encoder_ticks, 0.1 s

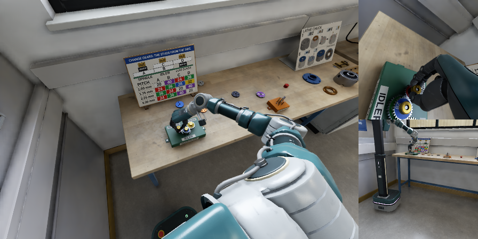R joints 20 55 -36 87 94 -53 -63, 486 -247 932, 3 7 -100, 43 90 8, 12, tips 15 28 124, 23 52 125, 7 58 126, -10 40 65, -21 39 58. Torso joints 885. Base. Head -30 54. Camera 116 -42 1597, 51 -29 -81, -50 -87 0
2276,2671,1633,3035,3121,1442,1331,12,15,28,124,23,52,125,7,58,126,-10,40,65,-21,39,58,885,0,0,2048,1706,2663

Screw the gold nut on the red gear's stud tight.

2195,2708,1650,3139,2933,1608,1667,0,17,48,118,22,44,121,6,44,119,-10,40,62,-20,39,55,886,0,0,2048,1707,2663
